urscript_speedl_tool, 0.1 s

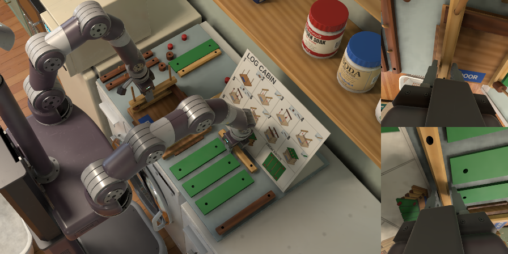R 110 1656 905, -10 98 15, -82 0 -57, 35. L -208 1592 1089, 8 99 6, 57 0 -82, 35. Base. Camera 1694, -2 86 51, 100 3 0

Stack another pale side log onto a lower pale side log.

speedl(in_tool([0.000, 0.000, 0.000, -0.03, -0.01, 0.01]), a=5) # right
rq_move(254) # right
speedl(in_tool([0.000, 0.000, 0.000, 0.00, 0.00, 0.00]), a=5) # left
rq_move(160) # left
set_base([0.000, 0.000, 0.00])
